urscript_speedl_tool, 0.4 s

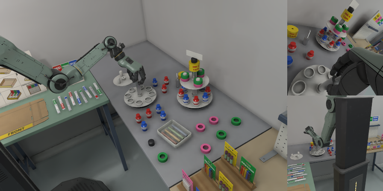R -145 748 1089, -1 100 0, 88 0 -47, 24, tips 21 34 148, 31 78 150, 8 77 149, -13 52 67. Base. Camera 893, -9 62 78, 99 14 0

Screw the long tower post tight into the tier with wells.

speedl(in_tool([0.000, 0.001, 0.000, 0.01, -0.01, -1.37]), a=5)
rq_move(200)
set_thumb([0.000, 0.000, 0.000])
set_index([0.000, 0.005, 0.000])
set_middle([0.000, 0.003, 0.003])
set_ring([0.000, -0.003, 0.008])
set_base([0.000, 0.000, 0.000])
